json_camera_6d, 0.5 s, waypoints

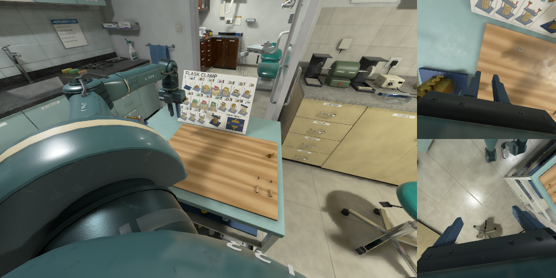R 428 174 87, 0 76 65, -64 -50 59, 110. L -161 -120 713, 0 77 64, 95 20 -24, 26. Base. Head 50 40. Camera 514, 0 -76 -65
{"right": {"position": [0.428, 0.174, 0.087], "rotation": [-0.770, 0.414, -0.485, -0.638, -0.500, 0.586], "gripper": 0.110}, "left": {"position": [-0.161, -0.120, 0.713], "rotation": [0.310, -0.611, 0.728, 0.951, 0.202, -0.235], "gripper": 0.026}, "base": [0.000, 0.000, 0.000], "head": [0.880, 0.706]}

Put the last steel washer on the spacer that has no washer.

{"right": {"position": [0.428, 0.174, 0.087], "rotation": [-0.770, 0.413, -0.485, -0.637, -0.500, 0.586], "gripper": 0.110}, "left": {"position": [-0.038, -0.080, 0.793], "rotation": [0.342, -0.613, 0.713, 0.940, 0.219, -0.263], "gripper": 0.026}, "base": [0.000, 0.000, 0.000], "head": [0.879, 0.706]}
